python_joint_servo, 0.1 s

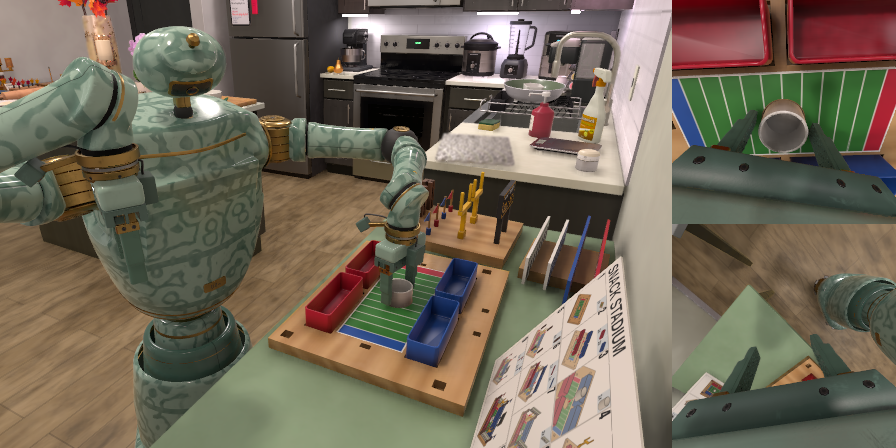R joints 129 59 -82 115 -121 142 111, 429 -272 272, 1 0 -100, -97 26 -1, 71. L joints 102 43 -93 101 120 -104 91, 532 204 45, 0 0 -100, 0 100 0, 73. Torso joints 210. Base. Camera 993 -480 566, -62 67 -41, 73 68 0
right.servo_j([2.256, 1.025, -1.438, 1.999, -2.104, 2.473, 1.935])
right.gripper.move(0.071)
left.servo_j([1.779, 0.753, -1.622, 1.767, 2.093, -1.807, 1.584])
left.gripper.move(0.073)
torso.move(0.210)
base.move(0.000, 0.000, 0.000)

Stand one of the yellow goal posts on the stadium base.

left.servo_j([1.803, 0.754, -1.621, 1.769, 2.122, -1.826, 1.592])
